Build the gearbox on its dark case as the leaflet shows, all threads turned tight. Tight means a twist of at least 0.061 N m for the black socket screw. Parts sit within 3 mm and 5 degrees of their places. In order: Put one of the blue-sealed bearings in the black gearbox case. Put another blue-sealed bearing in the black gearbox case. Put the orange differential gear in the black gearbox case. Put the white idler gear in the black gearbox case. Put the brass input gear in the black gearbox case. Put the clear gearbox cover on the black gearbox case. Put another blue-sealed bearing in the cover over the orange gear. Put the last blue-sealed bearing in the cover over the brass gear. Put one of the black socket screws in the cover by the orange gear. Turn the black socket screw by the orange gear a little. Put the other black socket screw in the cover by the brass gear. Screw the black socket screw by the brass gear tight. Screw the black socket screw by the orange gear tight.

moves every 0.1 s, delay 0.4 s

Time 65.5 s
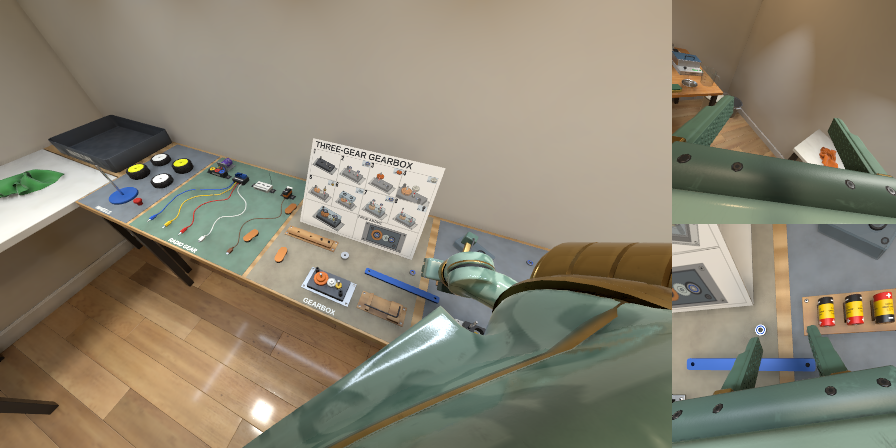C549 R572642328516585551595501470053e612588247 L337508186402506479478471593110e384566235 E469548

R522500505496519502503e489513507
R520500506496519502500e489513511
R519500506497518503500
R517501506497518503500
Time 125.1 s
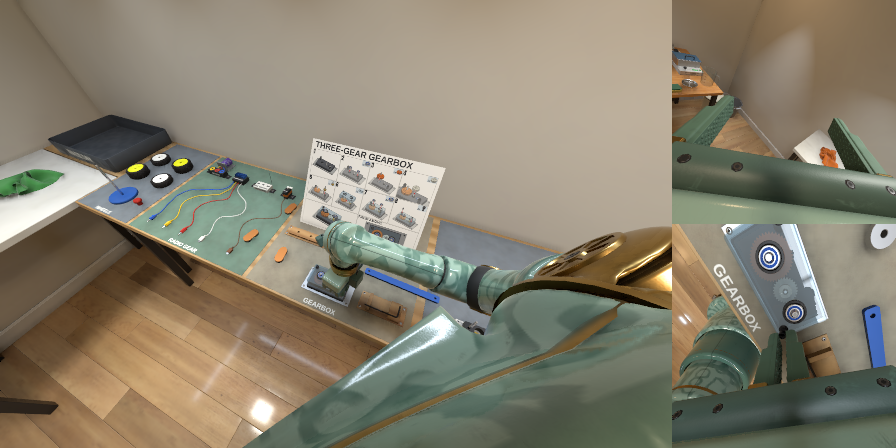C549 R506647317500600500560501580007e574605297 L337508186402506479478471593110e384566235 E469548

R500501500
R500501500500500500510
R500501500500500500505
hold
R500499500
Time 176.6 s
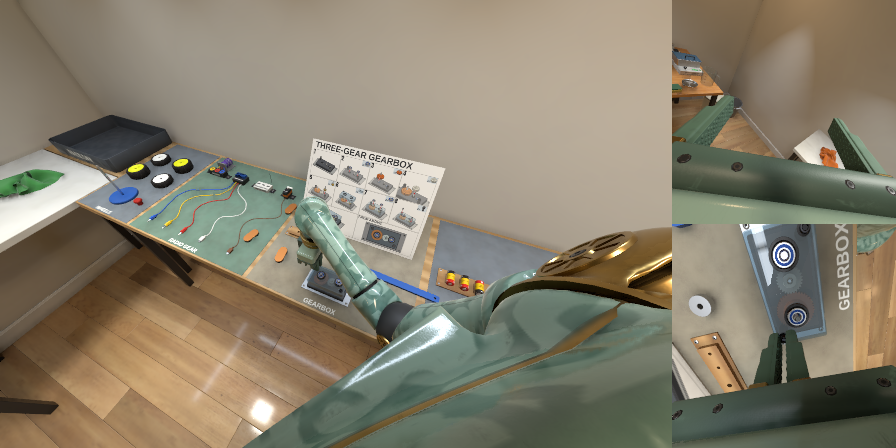C549 R488649337500600500448499415007e529612281 L337508186402507479478471593110e384566235 E469548

R502499502500534499500
R502499502501514499510
R502498502501503500507
R501497501501495500500e504500503
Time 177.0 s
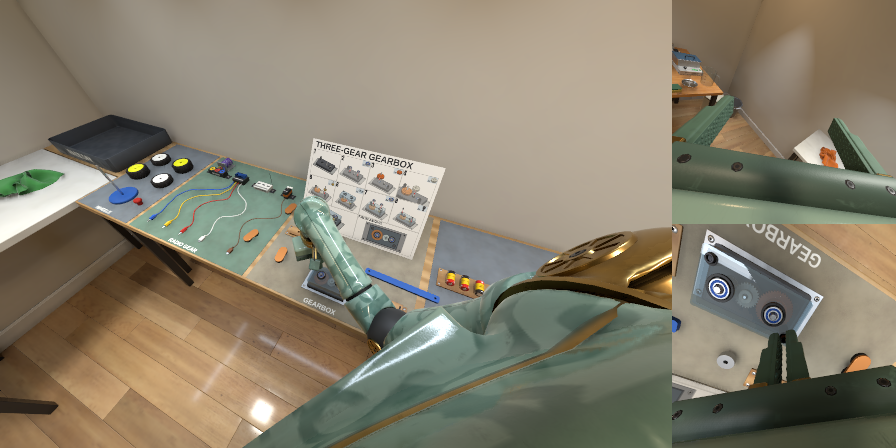C549 R488649337499600499402499482007e526611279 L337508186402507479478471593110e384566235 E469548

R500497500501475500500
R500498499501455500500
R500499500500445500500e523501519
R500499500500442500500
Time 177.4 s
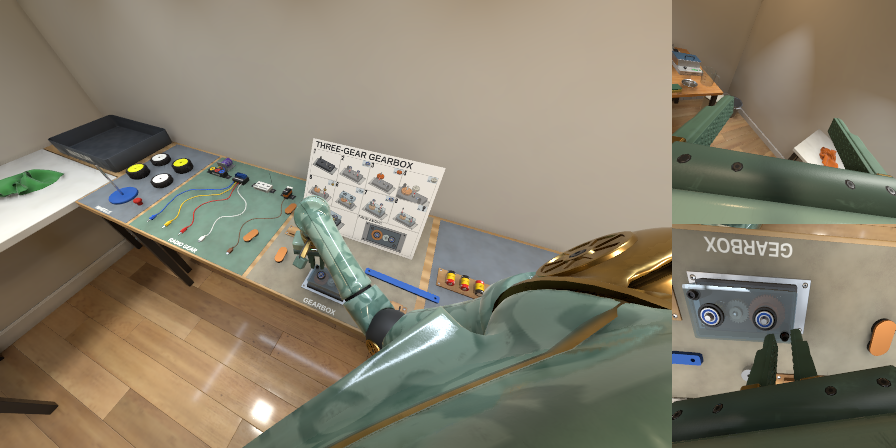C549 R488648337500600499401500513017e526611278 L337508186402506479478471593110e384566235 E469548

R501499500500443501500
R500499499500443501500
R500500499500443501500
R500500500500443500500
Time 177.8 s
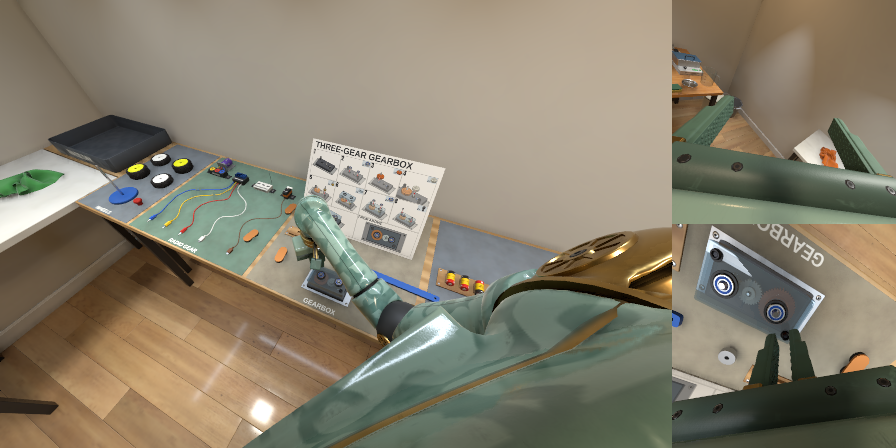C549 R488648337500600500409500459014e532612283 L337508186402506479478471593110e384566235 E469548

R500500500500444500500
R500500500500443501500
R501499500500444501500
R501499499500443501500e509494512
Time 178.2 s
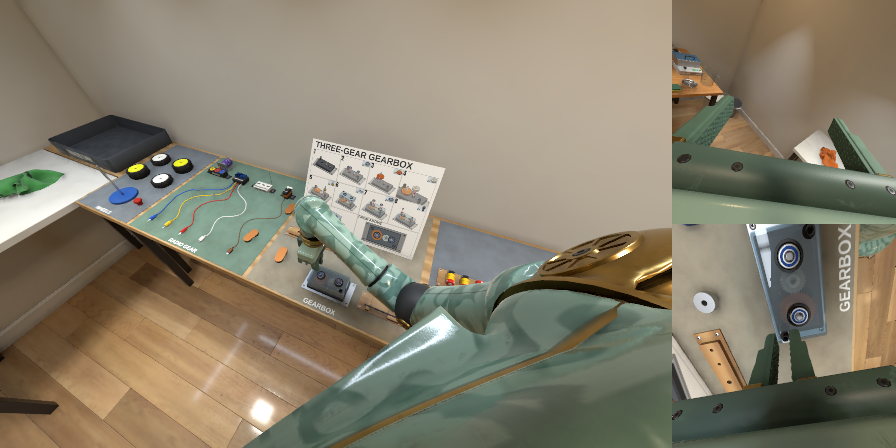C549 R488648337500600500470500405014e542611292 L337508186402506479478471593110e384566235 E469548

R500500499500443501500
R500500500500443501500
R500499500500443501500e506494509
R500499500500443501500
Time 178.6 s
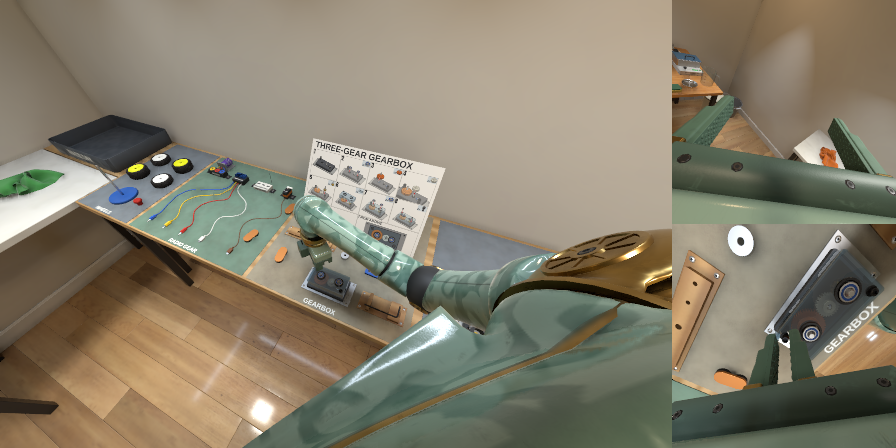C549 R488648337500600500550500414014e548607299 L337508186402506479478471593110e384566235 E469548

R500500500501443501500
R500500500501443501500e504496507
R500500500501443501500
R500501499500447500500
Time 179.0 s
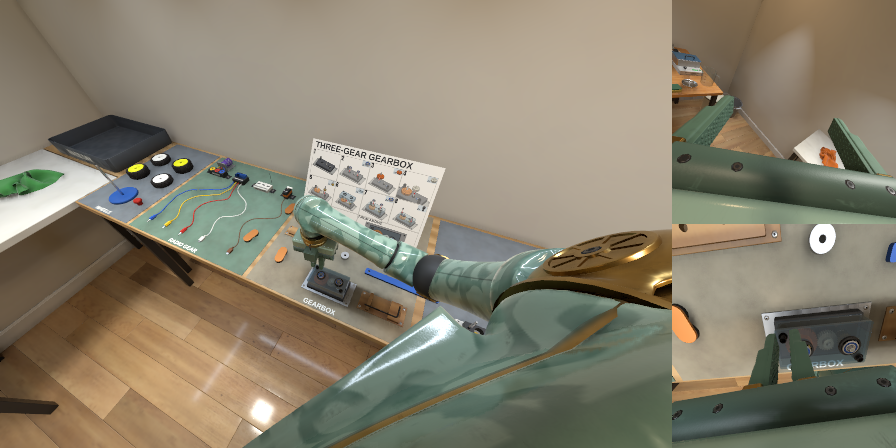C549 R488648337500600499598500480014e551605304 L337508186402506479478471593110e384566235 E469548

R501502500500466500500
R501502500500486501486
hold
R501500501500505500500
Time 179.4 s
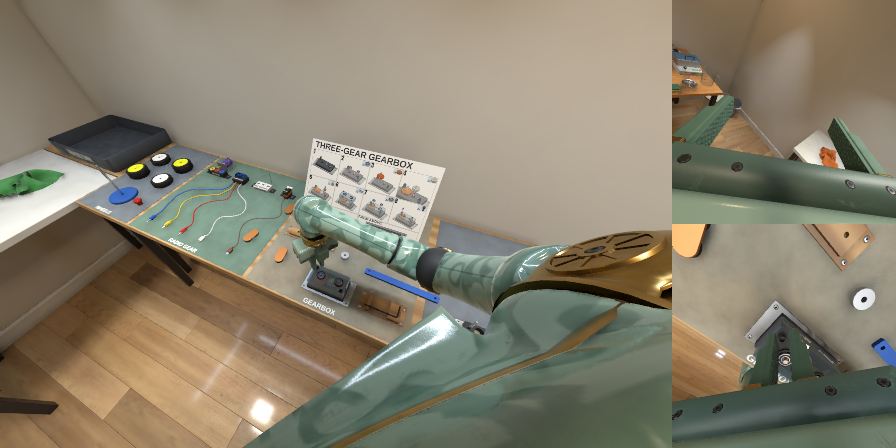C549 R488648337500600500581500559014e553602307 L337508186402506479478471593110e384566235 E469548

R501500501500525499500e496504495
R501500501500546499500
R501500501500556499500
R501500501500558499500e495506491
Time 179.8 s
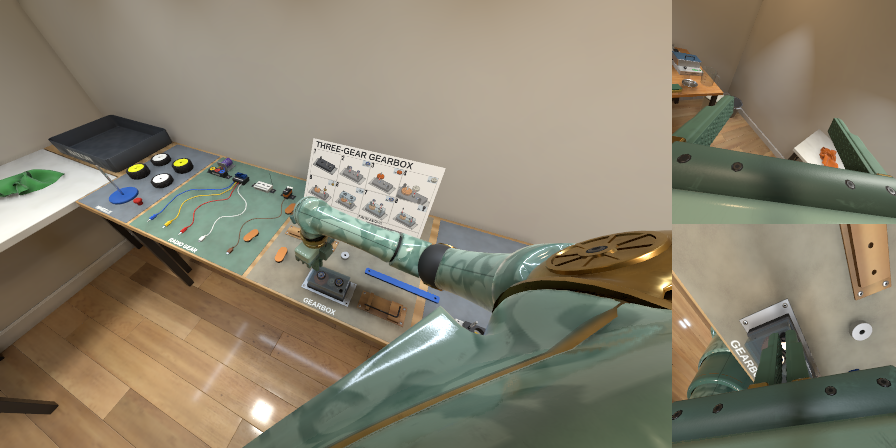C549 R488648337499600500558501582006e554602308 L337508186402507479478471593110e384566235 E469548

R502500501500558499500
R502500502500558499500
R502500502500558499500e493506489
R502500502500558499500
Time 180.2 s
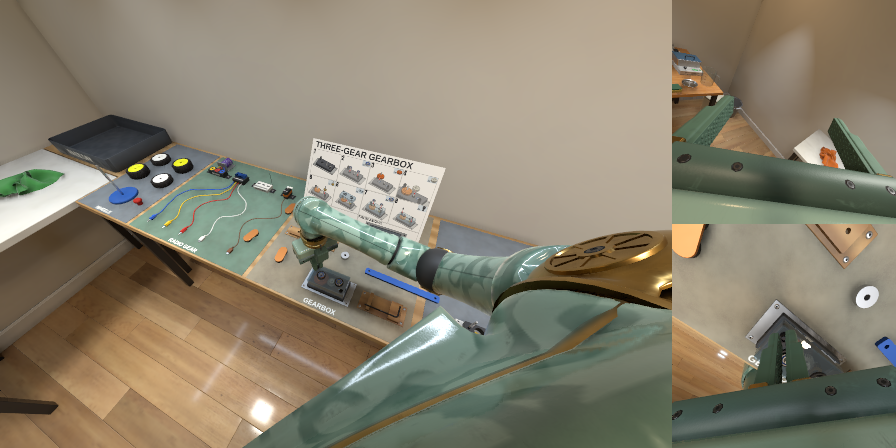C549 R488648337500600499592501540006e553603306 L337508186402507479478471593110e384566235 E469548

R502500502500557499500
R502500502500558499500e489507487
R502500502500558498500
R502500502500558499500
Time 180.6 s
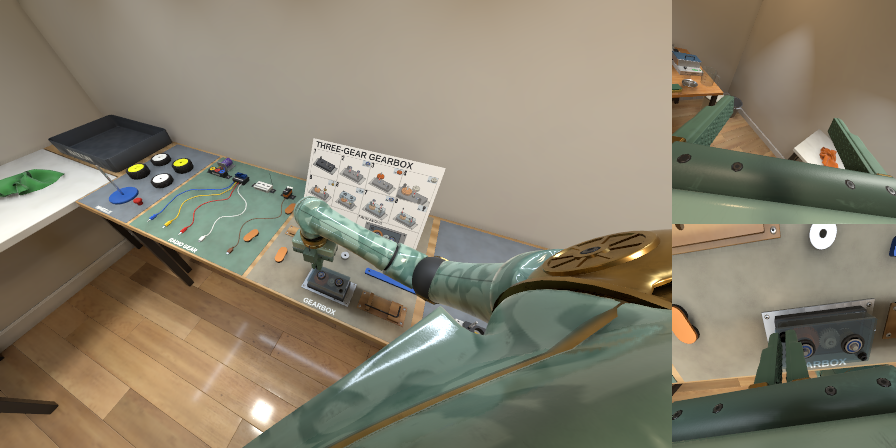C549 R488648337499600499591500458006e550606302 L337508186402507479478471593110e384566235 E469548

R502500502500558499500
R502500502499558499500e482507481
R502500502499558499500
R502500502500558499500
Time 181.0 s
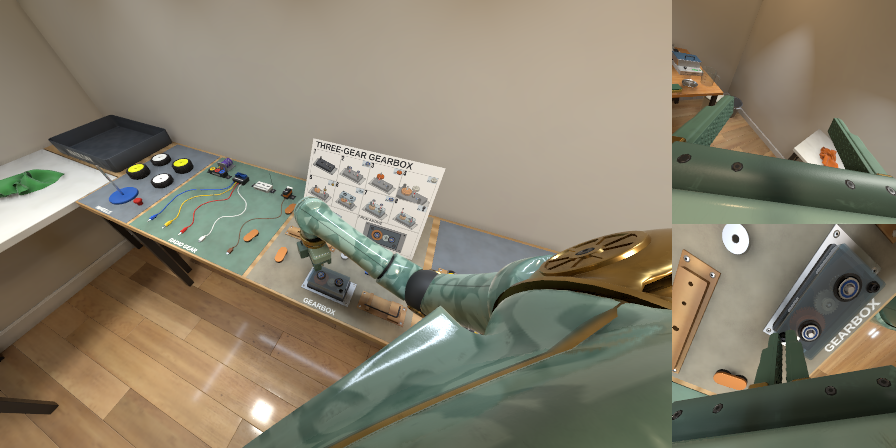C549 R488649337500600499530500404006e546609296 L337508186402507479478471593110e384566235 E469548

R502500502500558499500
R502500502500558499500
R502500502500557499500
R502500501500554499500e481498485
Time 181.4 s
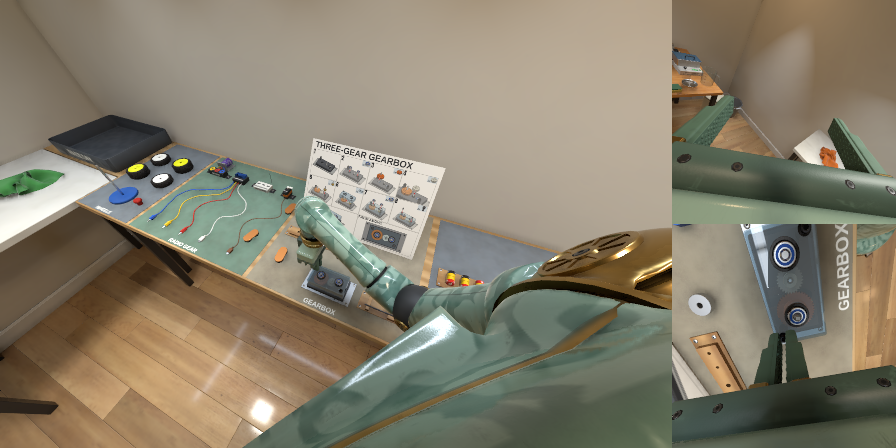C549 R488648337499600499449499414006e539611289 L337508186402507479478471593110e384566235 E469548

R502500501500534499500
hold
R502500501500502500500
hold
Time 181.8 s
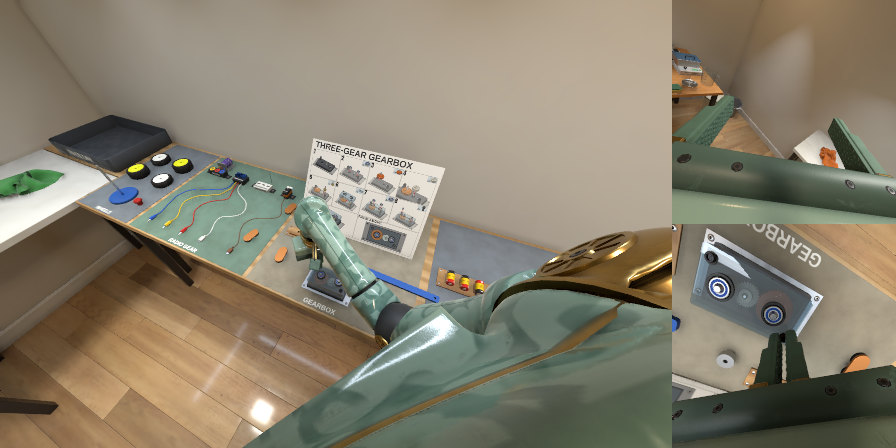C549 R488648337499600500402499481006e529612280 L337508186402507479478471593110e384566235 E469548

hold
R501500501500501499500
R501500501500501499510
R501499501500500500507e504501503
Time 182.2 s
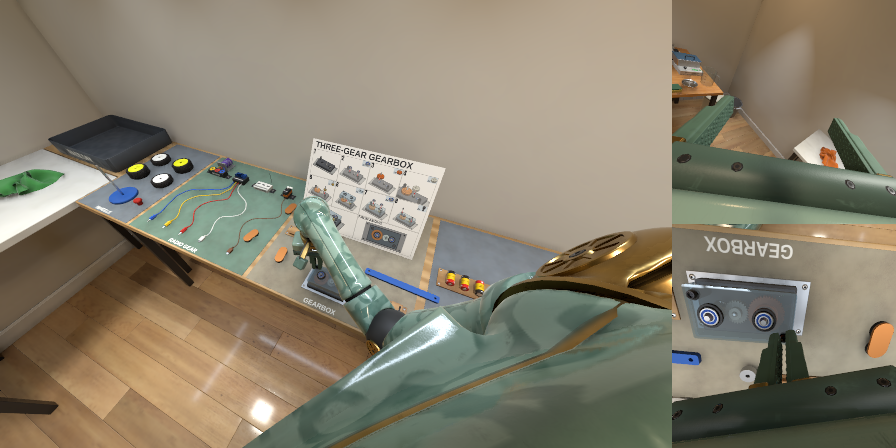C549 R488649337500600499401500511006e526611278 L337508186402507479478471593110e384566235 E469548

R500498500500495500500e508501505
R500497499501475500500e513502509
R500497499501455501500e521502516
R500498499500445501500e527500522
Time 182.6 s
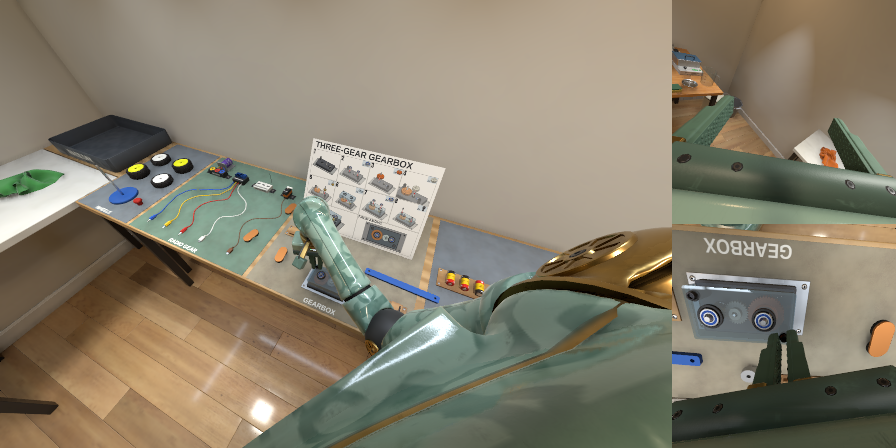C549 R488648337500600499401500513017e525611278 L337508186402507479478471593110e384566235 E469548

R501499500500443500500
R501500500500443500500
R500500499500443501500
R500500499500443501500
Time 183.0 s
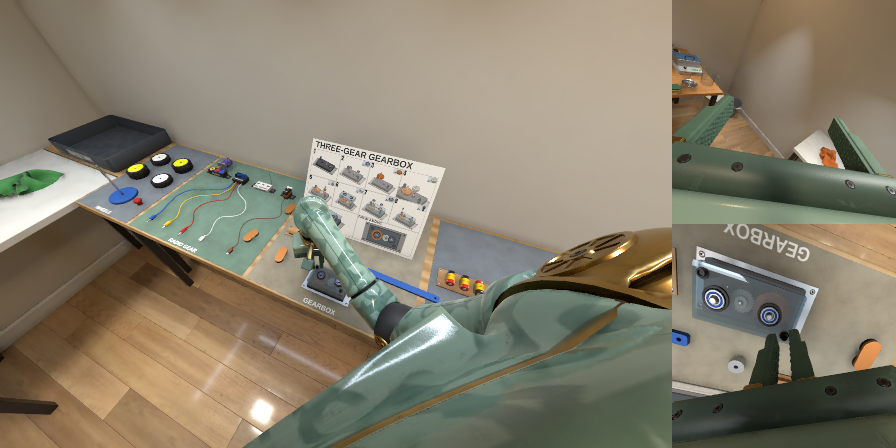C549 R488648337500600500402500479013e531612282 L337508186402507479478471593110e384566235 E469548

R500499500500444501500
R500499500500444501500
R500500500500443500500
R500500500500443500500e509494513
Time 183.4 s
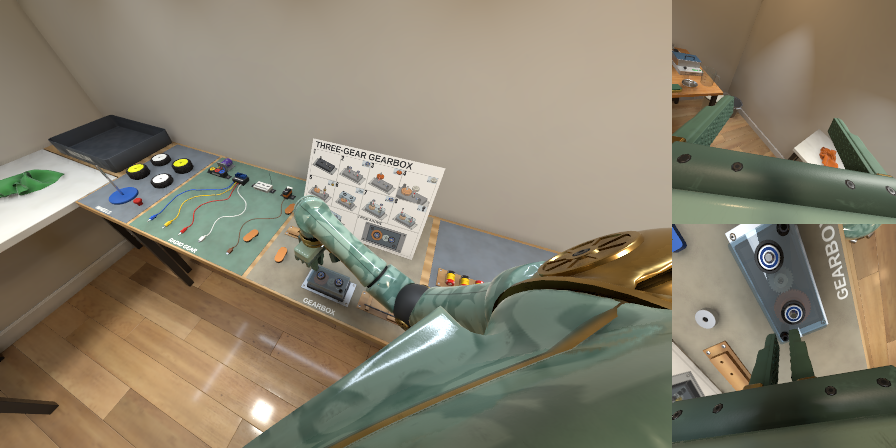C549 R488648337500600500451500413013e541611291 L337508186402506479478471593110e384566235 E469548

R500500499500443501500
R501499500500443501500
R501499500500444501500e506494509
R500499500500444501500
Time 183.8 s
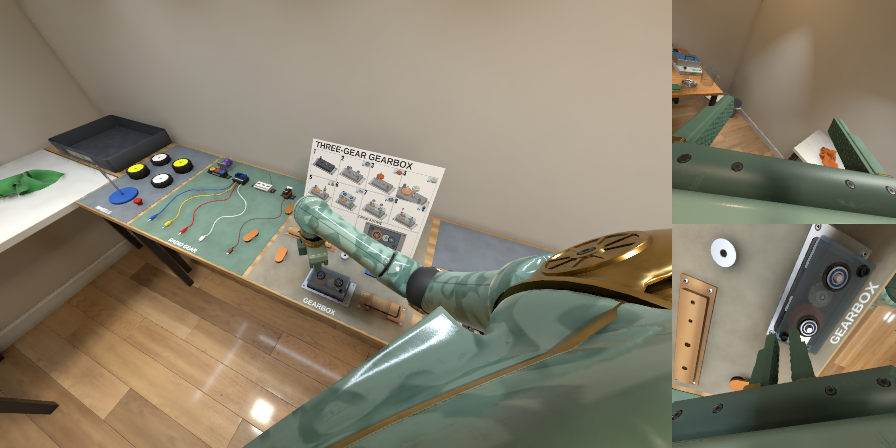C549 R488648337500600500532500405013e547607299 L337508186402506479478471593110e384566235 E469548

R500500499500443501500
R500500500501443501500e505496507
R500500500501442501500
R500501499500443501500
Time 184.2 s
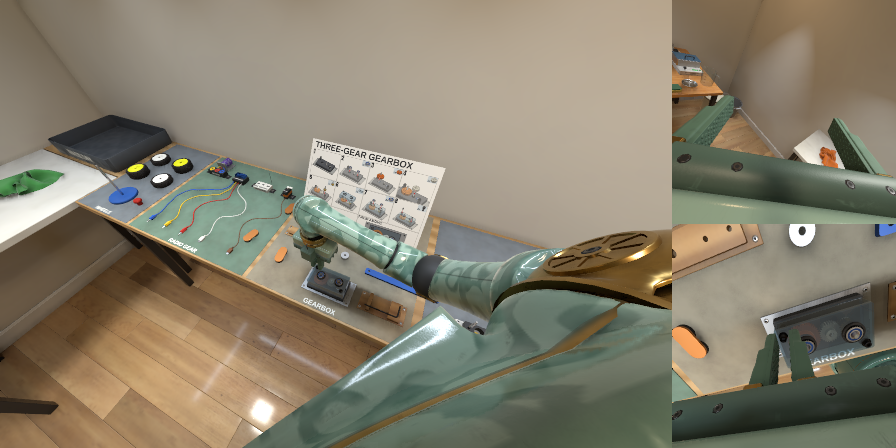C549 R488647337500600499591500459013e551605303 L337508186402506479478471593110e384566235 E469548

R501502500500447500500e503496504
R501502500500466500500
R500501500500486501487
R500500500500498501500
